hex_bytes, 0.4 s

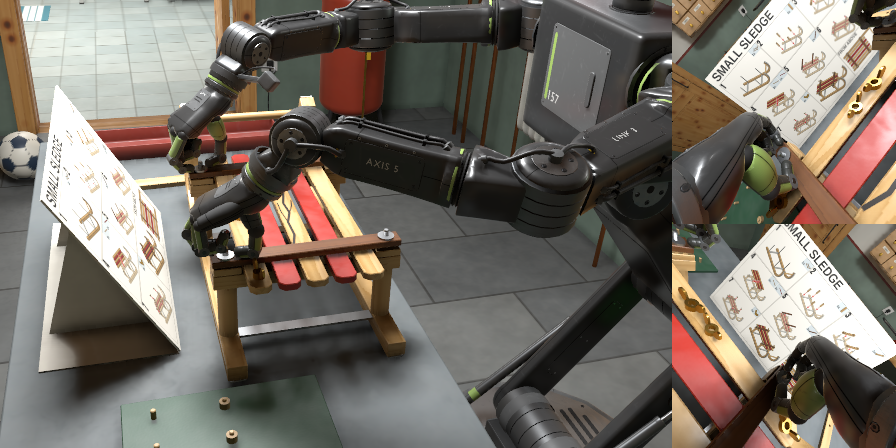R -208 555 1141, 0 100 1, -80 1 -59, 10, tips 17 28 106, 18 63 107, 6 44 69, -10 41 61, -21 40 55. L -131 554 871, 0 100 1, 100 0 -8, 13, tips 18 -27 106, 17 -66 107, 7 -44 74, -10 -40 66, -21 -39 59. Base. Camera 703, 2 49 87, 100 -4 0

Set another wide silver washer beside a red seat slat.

800800800800800800F2D8018327F58097DA7F08007FD7F18017FE7EE7FB8017F1800800800800800800EFC8007B4800803842800800800800800800800800800800800800800
